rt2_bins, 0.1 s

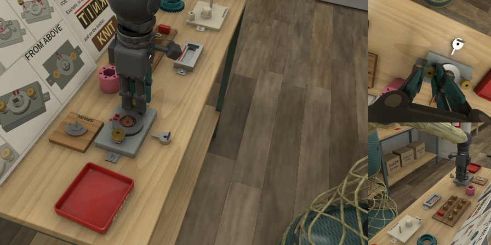R 776 -248 56, 0 -1 -100, 46 89 -1, 21. Camera 851 293 567, -22 -65 -73, -97 24 8

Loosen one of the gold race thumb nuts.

0 128 128 127 129 128 136 180
